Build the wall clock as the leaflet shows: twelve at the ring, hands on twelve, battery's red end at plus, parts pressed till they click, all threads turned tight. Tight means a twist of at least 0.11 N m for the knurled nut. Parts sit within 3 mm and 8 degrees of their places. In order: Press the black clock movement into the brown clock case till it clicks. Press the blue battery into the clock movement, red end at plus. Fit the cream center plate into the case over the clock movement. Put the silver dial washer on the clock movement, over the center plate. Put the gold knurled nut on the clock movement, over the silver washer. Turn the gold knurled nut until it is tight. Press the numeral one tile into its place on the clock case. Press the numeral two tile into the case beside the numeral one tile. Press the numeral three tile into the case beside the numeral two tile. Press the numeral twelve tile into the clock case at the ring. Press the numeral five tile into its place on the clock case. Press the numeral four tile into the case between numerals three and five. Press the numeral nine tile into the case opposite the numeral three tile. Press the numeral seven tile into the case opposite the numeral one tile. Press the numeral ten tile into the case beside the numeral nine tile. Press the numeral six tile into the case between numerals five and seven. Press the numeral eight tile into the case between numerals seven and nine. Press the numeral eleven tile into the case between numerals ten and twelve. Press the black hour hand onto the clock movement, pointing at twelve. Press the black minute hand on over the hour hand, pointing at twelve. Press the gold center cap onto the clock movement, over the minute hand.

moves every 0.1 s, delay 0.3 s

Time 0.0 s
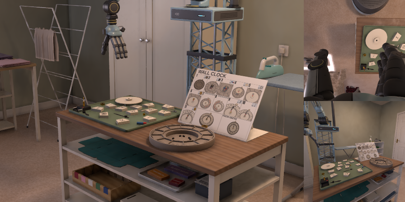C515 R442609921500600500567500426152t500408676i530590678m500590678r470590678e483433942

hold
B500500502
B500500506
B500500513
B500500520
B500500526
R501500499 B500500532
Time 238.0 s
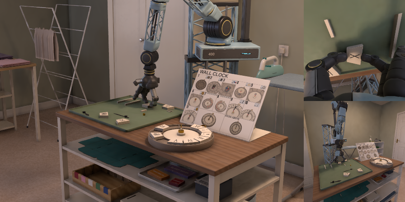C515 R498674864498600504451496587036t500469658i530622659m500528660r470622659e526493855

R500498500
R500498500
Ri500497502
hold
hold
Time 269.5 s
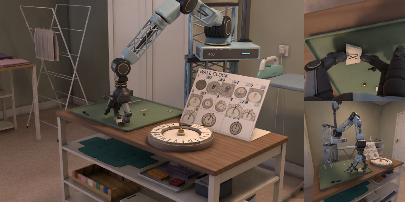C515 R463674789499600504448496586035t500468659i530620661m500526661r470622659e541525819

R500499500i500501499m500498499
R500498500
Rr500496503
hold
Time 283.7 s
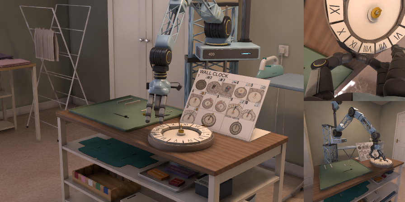C515 R516654743499600496484496401009t500482658i530610668m500514660r470610668e551507823

R530502474499496500500
R519504484
R509505493e501506496
R503503497e498503499
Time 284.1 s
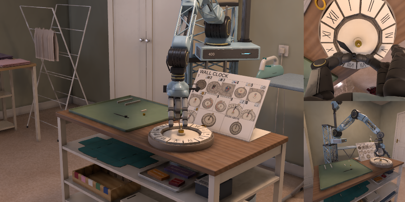C515 R533653728499600496499496400009t500482658i530610668m500514660r470610668e560511817

R500502500e498502499
Re499501500
hold
R500500500
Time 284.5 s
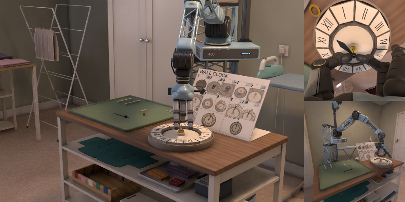C515 R536655726499600496499496400009t500482658i530610668m500514660r470610668e560513816

hold
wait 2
R500501501
R499502501500499500500
hold
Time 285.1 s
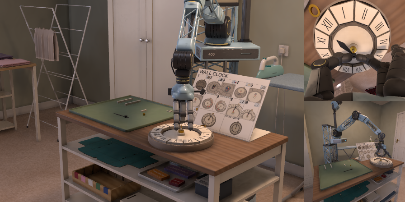C515 R536655726499600495499495400009t500482658i530610668m500514660r470610668e560513816

hold
hold
R500502501499500501500
R499505501498499502500
R499506500498499501500
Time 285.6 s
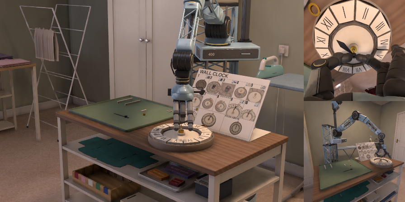C515 R535656726499600495500495400009t500482658i530610668m500514660r470610668e560513816

R500506500
R500507500
R500508500
R500508500
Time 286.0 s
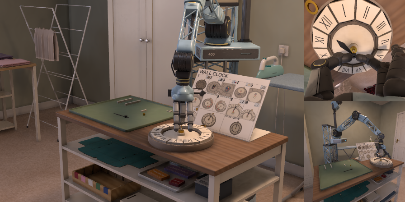C515 R535658726498600493501493400009t500482658i530610668m500514660r470610668e560514815

R500507500
R500505500
R500505501
hold
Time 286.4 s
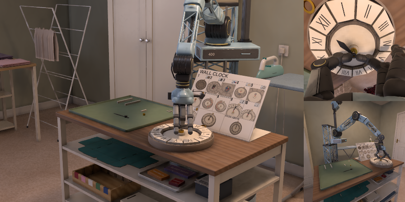C515 R535661726498600493501493400009t500482658i530610668m500514660r470610668e560516814

hold
hold
R500500500500504500500
R500500500500508500500
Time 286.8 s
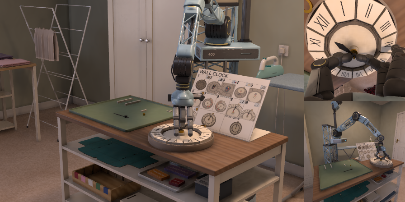C515 R535662726498600493501493400009t500482658i530610668m500514660r470610668e560516814

R500500500500510500500
R500500500500509500500
R500500500500505500500
R500500500500502500500
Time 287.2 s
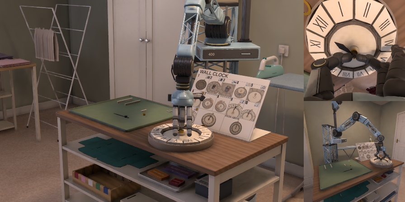C515 R535663726498600493493493400009t500482658i530610668m500514660r470610668e561516813

hold
hold
R500501500
R500502500
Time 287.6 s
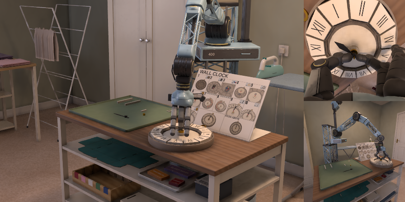C515 R535663726497600494486493401009t500482658i530610668m500514660r470610668e562516813

R500504500
R500506500
R500508500
R500509500
R500509500
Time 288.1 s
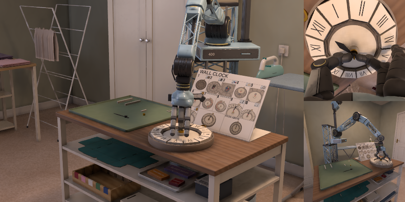C515 R535663726497600494486493401009t500482658i530610668m500514660r470610668e562517813

hold
hold
R499503501t500501500m500498500
R499499501t500500501m500499500
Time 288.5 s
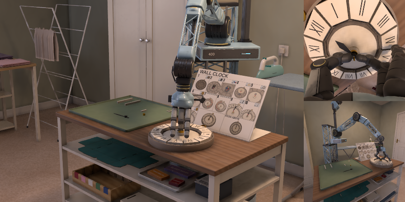C515 R535664726497600493486493401009t500482657i530610668m500514659r470610668e562518812

R500497501t500499500m500501500
R500493500
R500484500t500498499m500501499
R499477501t500498500i500504497m500502500r500504497
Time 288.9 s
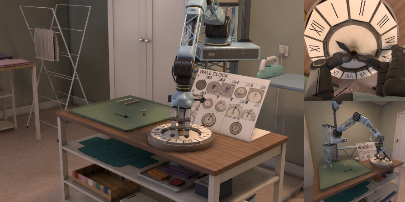C515 R535664726497600494486493401009t500482657i530610668m500514659r470610668e562517813

R495479508i500509493m500503501r500509493
R488487516501498500500i500511491r500512491
R477495527501492500500i500510492m500502501r500510492
R469499538501486499500i500507495r500507495
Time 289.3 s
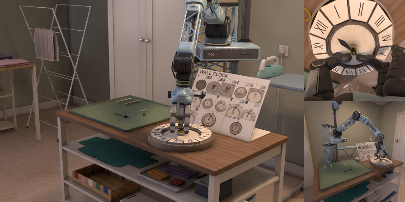C515 R535657727497600493486493401013t500480657i530611667m500516659r470611667e562511816

R464502546500480499500r500504497
R462503548500475499500t500500501i500502499
R462504549501473500500
R462504549501473500500
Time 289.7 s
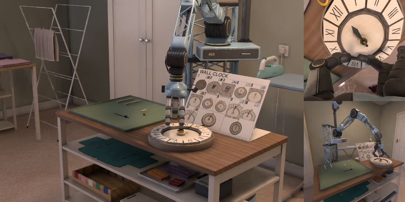C515 R524655740498600494502494400015t500480657i530624658m500518660r470624658e551505825

R462505549501474499500i500501499
R461504549501474499500
R461504548501474499500
R462504548501474500500i500502498
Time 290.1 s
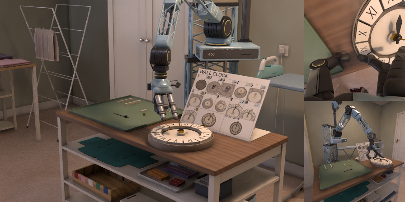C515 R508657762500600494541494409015t500479658i530623658m500518660r470625657e533501840

R462504549501474500500
R462504548500473500500
R462505549500473499500
R463507548501475499500
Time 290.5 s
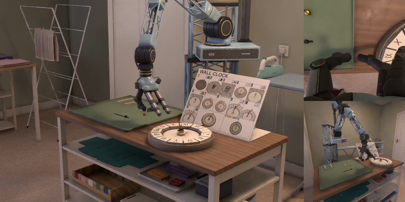C515 R491658783502600496574495433015t500479658i530623659m500518660r470624657e518501856

R465511544501481500500
R470515538500488501500e477513529
R480517526500494501500e484512517
R490517514i500503497
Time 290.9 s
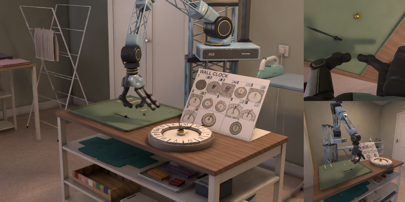C515 R475661804504600497594495466015t500479658i530623659m500518660r470624657e505504874

R497512503
R500506500
hold
hold
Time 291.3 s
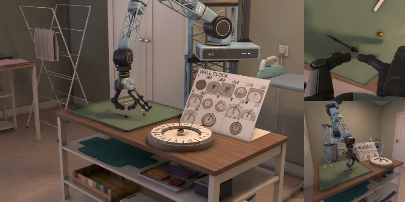C515 R467668814504600498596496474015t500479658i530623659m500518660r470624657e499509878

R500500500
hold
hold
R501500500
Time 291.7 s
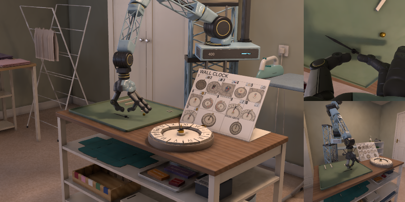C515 R467669814504600498596496474015t500479658i530622659m500518660r470624657e499509878

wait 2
R500506500
R501512500
R501514500
R500511500t500501500i500502498m500499501
R500508501t500501499i500501499m500498499r500499501
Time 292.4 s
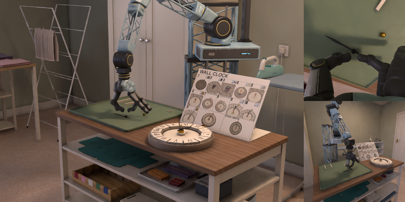C515 R467671814504600498596496474015t500479658i530622659m500518660r470624657e499511877

R500505500t500501500i500502498m500499500r500500499
R500502500i500504496
hold
Rt500501500i500503497m500499500r500503497
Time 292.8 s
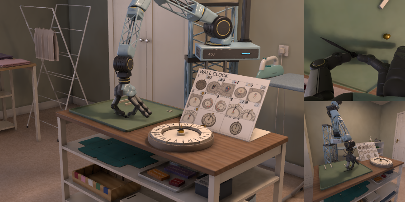C515 R468675814504600498596496474014t500480658i530621660m500517660r470624658e498514876

Rt500505500i500503497m500495500
hold
Rt500505500m500495500
Rt500500499m500499499
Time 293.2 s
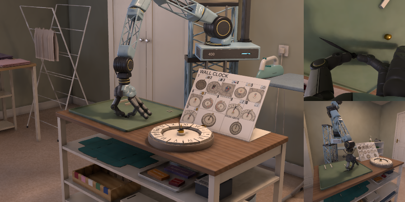C515 R467676814504600498596496474013t500481658i530621660m500517660r470620661e498514876

Ri500502498m500498499r500502498
Ri500501499r500501499
R500500500t500501499i500500499m500498499
R500499500i500501499r500501499
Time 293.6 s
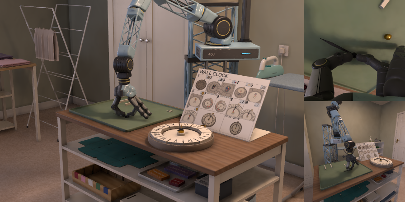C515 R467675814504600498596496474008t500483658i530620661m500514660r470620661e498514876

R500498500i500501499
R500498500
hold
Rr500503498
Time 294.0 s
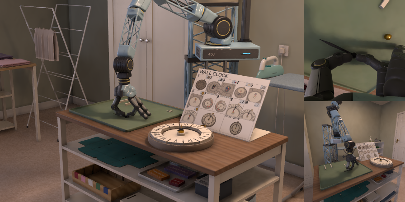C515 R467675814504600498596496474008t500483658i530617664m500514660r470617663e498513876

hold
hold
R500497500t500502499i500503498m500497499r500500499
R501493499i500502499r500499501
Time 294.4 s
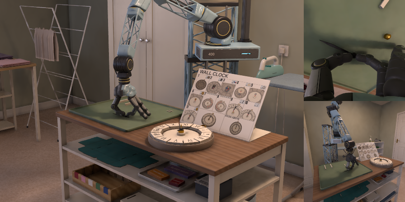C515 R467675814504600498596496474008t500483658i530616664m500514660r470617663e498513876

R505490494500501500500i500501499r500496503
R512488486501502500500r500494505
R521487473501508500500i500499500r500497502
R529487463500516500500r500498501
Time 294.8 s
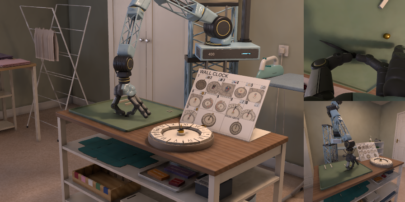C515 R468673813503600498596496473008t500483658i530618663m500514660r470619662e499511876

R534488457500523500500
R537489453500527500500i500504497r500498501
R537489452500529500500r500496503
R537490453500529500500
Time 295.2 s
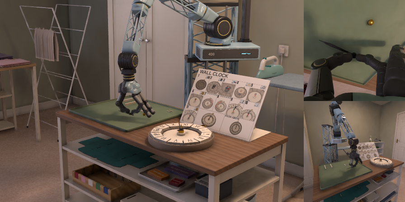C515 R478668801503600498590496457008t500483658i530611668m500514660r470614666e508507864

R537490453500529500500
R538489452500529501500
R538489452500529501500
R538489452500529500500
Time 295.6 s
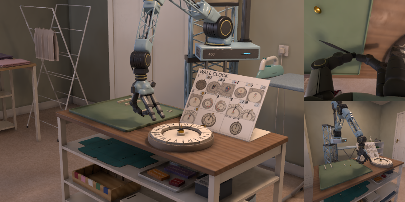C515 R494663780502600496563496423008t500483658i530613667m500514660r470610668e523504846

R537490453500529500500
R537490452500529500500
R538490452500529501500
R537490453500528501500
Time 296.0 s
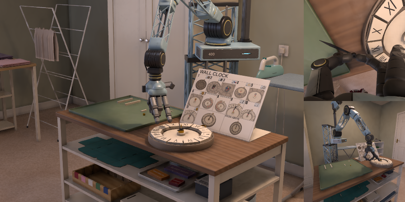C515 R510659759501600496523496403008t500483658i530613667m500514660r470610669e542504831

R536492455500521501500
R532495460499513500500
R523499470499506500500
R514502482
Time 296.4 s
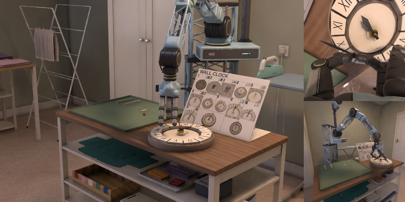C515 R526654738499600497481496402008t500483658i530613667m500514660r470610669e560508818

R507504492
R502503497499500500500
R500502500
hold
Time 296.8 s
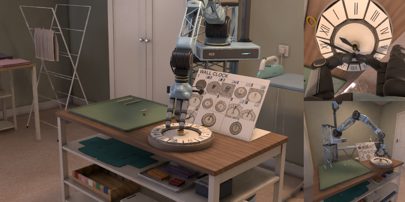C515 R535654727498600497472496404008t500483658i530613667m500514660r470610669e565513814

R500501500
hold
hold
R500500500500501500500
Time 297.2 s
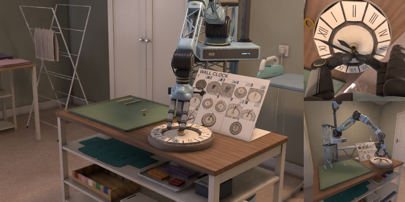C515 R535655726498600496472496404008t500483658i530613667m500514660r470610669e565513814

hold
hold
R500500501500503500500
R500501501500507500500
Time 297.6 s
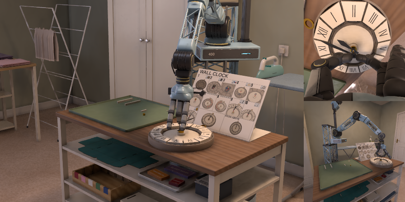C515 R535655726498600496471496404008t500483658i530613667m500514660r470610669e565513814

hold
hold
hold
hold
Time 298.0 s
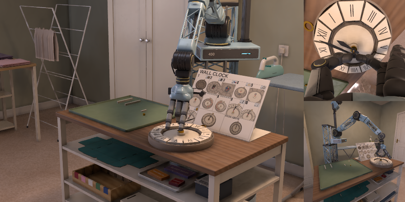C515 R535656726498600496465496406008t500483658i530613667m500514660r470610669e566513813

R500501500500502500500
R500503500500503500500
R501504500
R501504500
R500503500
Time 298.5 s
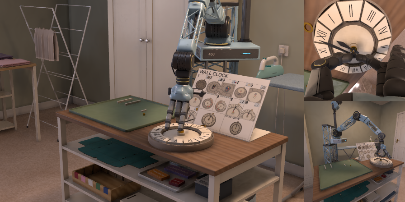C515 R535656726498600496463496407008t500483658i530613667m500514660r470610669e566514813

R500504500
R500506500
R500500500
hold
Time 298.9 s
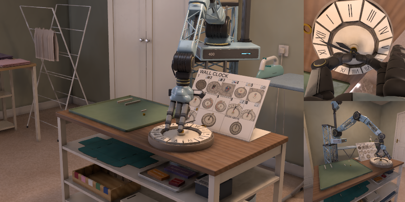C515 R535658726498600496463496407008t500483658i530613667m500514660r470610669e566515812

hold
hold
R500499500t500502500m500496498r500500499
hold
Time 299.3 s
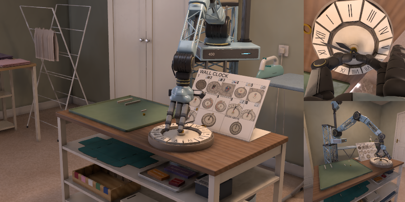C515 R535658726498600496463496407008t500483658i530613667m500514660r470610669e566515812

hold
R500498500
R500497500
hold
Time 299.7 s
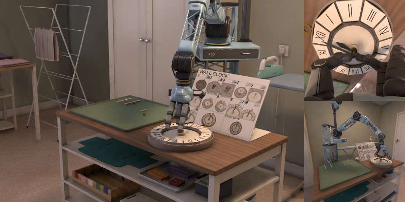C515 R535658726498600496463496407007t500483658i530613667m500513660r470609668e566514813

R500500501
R500498501
R500495500
hold
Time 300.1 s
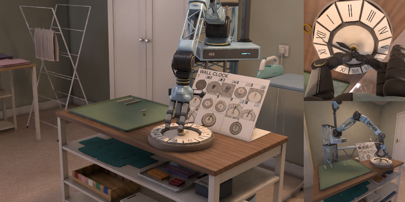C515 R535657726498600496463496407007t500483658i530613667m500513660r470610668e566514813

R500499500
hold
hold
R499501500499498498500
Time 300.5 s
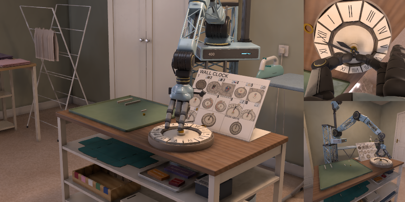C515 R535656726498600496463496407007t500483658i530613667m500513660r470610668e567513813

R498502500497495497500
R497501501
R498499500499499499500
hold
